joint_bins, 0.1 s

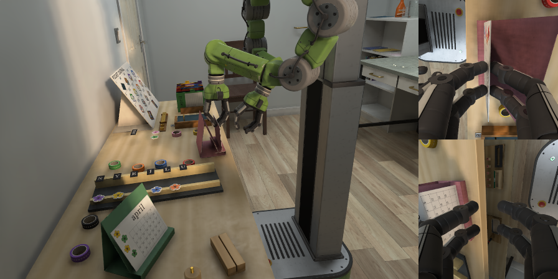R joints -91 -49 30 107 115 109 56, 204 -38 64, 51 0 -86, -86 -1 -51, 24, tips 19 -20 147, 18 20 147, -18 20 147, -18 -20 147. L joints -43 -34 50 88 131 129 0, 308 -1 108, 5 1 -100, 100 6 5, 0, tips 19 8 147, 18 -8 147, -18 -8 146, -18 8 146. Torso joints 770. Base. Camera 386 1067 503, -4 -92 -40, -100 7 -7

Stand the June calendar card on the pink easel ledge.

128 128 128 128 128 128 128 47 128 128 128 128 128 128 128 128 128 128 128 128 123 125 124 135 127 119 137 14 128 132 128 128 125 128 128 125 128 128 131 128 128 128 128 128
